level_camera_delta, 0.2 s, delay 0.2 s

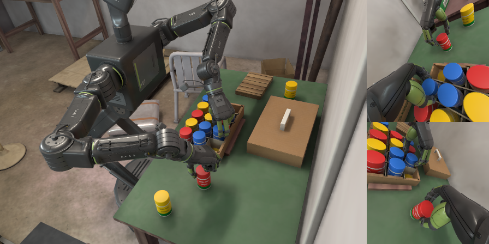R -14 747 629, 0 100 0, 89 0 45, 49, tips 15 16 124, 24 79 125, 7 79 125, -10 40 66, -22 39 60. L 55 745 817, 2 100 0, -33 1 94, 42, tips 15 -17 125, 24 -73 126, 6 -73 126, -10 -43 56, -22 -42 51. Base. Camera 821, -7 65 76, 99 10 0

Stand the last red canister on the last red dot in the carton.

R500500500500500500480t500499500i500491500m500492500r500500499l500500499 L500501500500500500516t500506500i500490500m500491500r500502504l500501503 B500500500
